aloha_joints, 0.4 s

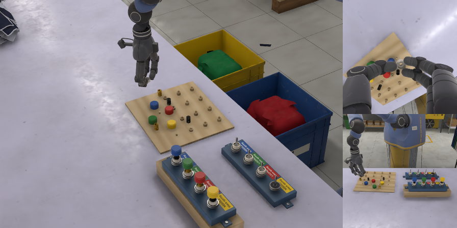R joints 12 124 -40 99 -59 29 -96, 411 -896 996, 0 1 -100, -99 -13 -1, 12, tips 0 -18 158, 15 18 160, -15 15 160. Torso joints 625. Base. Camera 1848 -162 2124, -71 -32 -62, -38 92 -4
[0.202, 2.160, -0.703, 1.721, -1.024, 0.509, -1.675, 0.08, 0.000, -0.018, 0.158, 0.015, 0.018, 0.160, -0.015, 0.015, 0.160, 0.625, 0.000, 0.000, 0.000]

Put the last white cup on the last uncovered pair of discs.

[0.130, 2.209, -0.483, 1.699, -1.167, 0.591, -1.419, 0.06, 0.000, -0.017, 0.158, 0.015, 0.015, 0.160, -0.015, 0.014, 0.159, 0.625, 0.000, 0.000, 0.000]
